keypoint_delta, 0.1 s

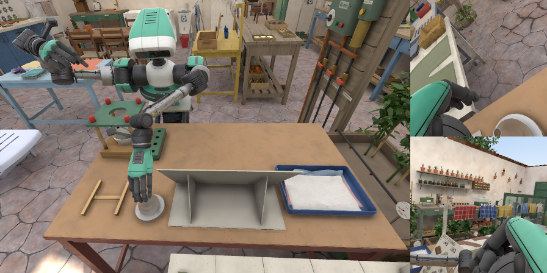R -410 209 648, 76 65 -2, 44 -53 -72, 0, tips 21 44 80, 18 47 124, 6 44 75, -10 40 66, -22 38 59. L -236 545 409, 0 100 -1, 2 1 100, 96, tips 15 10 124, 21 -101 126, 4 -103 125, -12 -104 121, -28 -102 103. Base. Camera 696, -2 63 77, 100 3 0

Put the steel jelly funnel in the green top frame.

R501500500498501501499501501t500500501i500500500m500500501r500500501l500500500 L500503500t500500500i500499500m500500500r500500500l500500500 B500500500
